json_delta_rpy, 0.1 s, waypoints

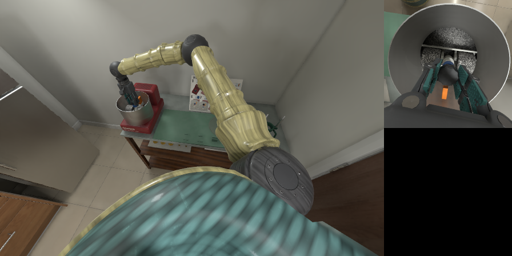R 928 -179 235, 0 -1 -100, 84 54 0, 38. Base. Head -39 52. Camera 108 -50 840, 47 -39 -79, -64 -77 0

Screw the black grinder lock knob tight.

{"arm": {"position": {"x": 0.5, "y": 4.3, "z": 0.4}, "rotation": {"roll": 0.5, "pitch": -0.2, "yaw": -24.5}, "grip": 0.00}, "head": {"pan": 0.5, "tilt": -0.1}}
